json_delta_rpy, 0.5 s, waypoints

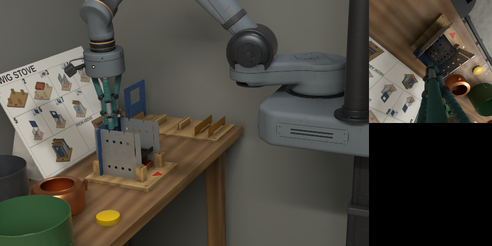R 568 121 128, 1 -6 -100, -100 1 -1, 6. Base. Camera -261 1404 638, 41 -85 -32, -91 -42 -3

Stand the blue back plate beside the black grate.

{"arm": {"position": {"x": 0.2, "y": 0.0, "z": -0.4}, "rotation": {"roll": 0.1, "pitch": 0.1, "yaw": 0.0}, "grip": 0.17}}
